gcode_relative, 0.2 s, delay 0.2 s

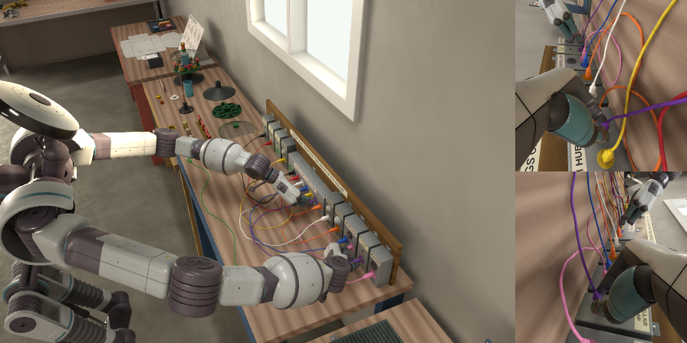R 946 -382 53, 77 6 -63, -6 100 3, 0, tips 23 44 153, 24 72 156, 9 56 80. L 939 -37 52, 75 5 -66, -9 100 -3, 0, tips 19 -45 155, 24 -72 157, 9 -56 79. Base. Camera 375 -1187 1194, 24 76 -61, 93 -35 -7

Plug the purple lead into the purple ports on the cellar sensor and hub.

T1 G91 G1 X0.4 Y0.0 Z-0.4
T1 M100 (thumb) 0.9 2.0 -1.0
T1 M100 (index) 0.9 -2.4 -1.2
T1 M100 (middle) 0.0 0.0 -1.1
T2 M100 (thumb) -0.1 -0.9 -0.6
T2 M100 (index) 0.2 1.4 -0.2
